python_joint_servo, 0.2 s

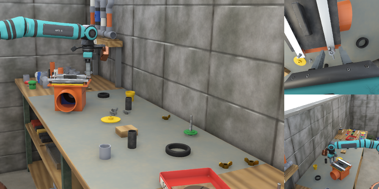R joints -36 14 81 0 84 37, 663 437 189, 0 0 -100, 1 100 0, 46. Camera 781 -1529 547, 9 97 -24, 100 -9 2
arm.servo_j([-0.628, 0.249, 1.419, -0.001, 1.469, 0.640])
arm.gripper.move(0.046)

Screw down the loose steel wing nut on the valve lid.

arm.servo_j([-0.635, 0.229, 1.442, -0.001, 1.468, 0.194])
